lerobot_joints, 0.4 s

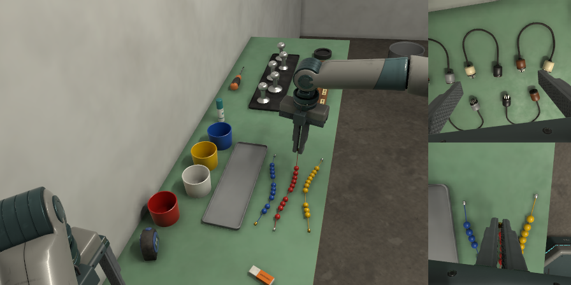R joints -25 103 17 82 103 -79 -84, 500 -712 75, 7 0 -100, -98 17 -7, 7. L joints 100 -3 -64 46 79 -115 48, 722 -20 244, 0 0 -100, 0 -100 0, 128. Torso joints 569. Camera 385 157 830, 32 -71 -63, -94 -33 -11
{"right_j1.pos": -25.5, "right_j2.pos": 103.5, "right_j3.pos": 17.3, "right_j4.pos": 82.0, "right_j5.pos": 103.2, "right_j6.pos": -79.0, "right_j7.pos": -84.0, "right_grip.pos": 5, "left_j1.pos": 99.8, "left_j2.pos": -2.6, "left_j3.pos": -64.3, "left_j4.pos": 45.7, "left_j5.pos": 79.0, "left_j6.pos": -114.7, "left_j7.pos": 48.2, "left_grip.pos": 100, "t1.pos": 568.7}

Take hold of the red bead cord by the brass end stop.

{"right_j1.pos": 0.5, "right_j2.pos": 89.2, "right_j3.pos": 20.6, "right_j4.pos": 88.9, "right_j5.pos": 89.1, "right_j6.pos": -93.2, "right_j7.pos": -81.6, "right_grip.pos": 0, "left_j1.pos": 99.8, "left_j2.pos": -2.7, "left_j3.pos": -64.3, "left_j4.pos": 45.5, "left_j5.pos": 79.0, "left_j6.pos": -114.6, "left_j7.pos": 48.1, "left_grip.pos": 100, "t1.pos": 568.7}
